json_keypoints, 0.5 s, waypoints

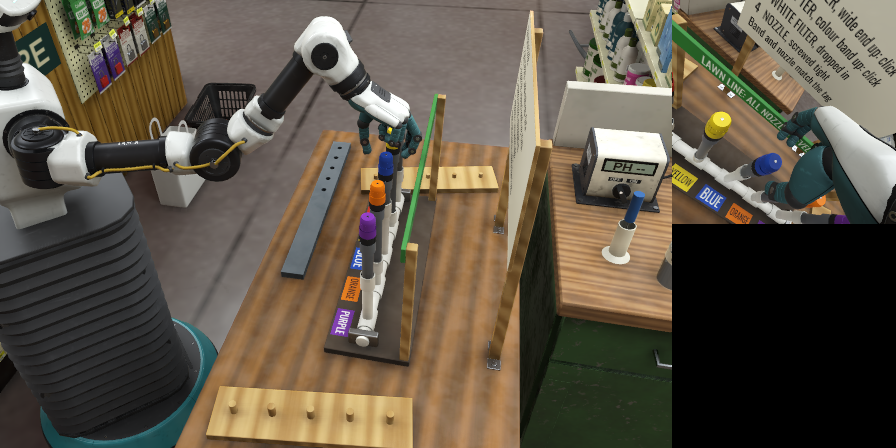R 595 -533 311, -1 1 -100, 81 -59 -1, 54, tips 13 12 124, 25 82 125, 6 81 126, -10 41 60, -22 40 54. Base. Camera 89 -1279 906, 35 67 -65, 87 -49 -3
{"arm": {"points": [595.9, -533.9, 430.5, 565.0, -511.3, 310.9, 625.0, -555.1, 310.1], "thumb": [13.3, 12.3, 124.3], "index": [24.6, 81.6, 125.4], "middle": [6.1, 81.5, 125.5], "ring": [-9.8, 41.0, 60.0], "little": [-21.8, 39.7, 54.4]}, "base": [0.0, 0.0, 0.000]}

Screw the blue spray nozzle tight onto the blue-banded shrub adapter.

{"arm": {"points": [594.2, -532.7, 489.8, 561.7, -508.8, 369.9, 626.5, -556.1, 369.8], "thumb": [14.2, 8.6, 124.6], "index": [23.9, 85.2, 125.2], "middle": [6.0, 84.9, 125.4], "ring": [-10.0, 40.3, 66.4], "little": [-21.9, 39.7, 57.2]}}
